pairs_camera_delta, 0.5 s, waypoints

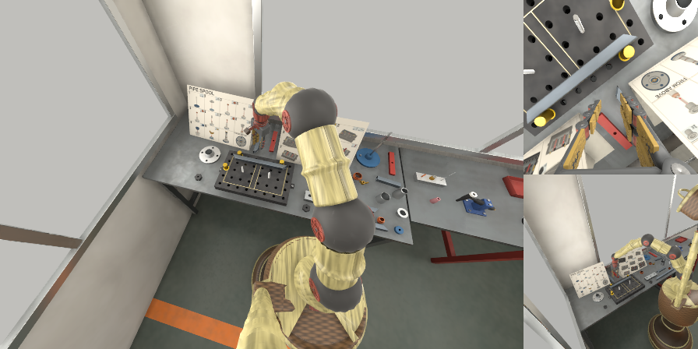R -18 -175 989, -7 42 90, -65 -71 28, 40. Base. Camera 891, 0 -49 -87

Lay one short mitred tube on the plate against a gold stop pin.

position x=-10 y=-34 z=+48 rotation rx=+1.8 ry=-19.5 rz=-28.3 | base forward=+0 left=+0 turn_left=+0.0
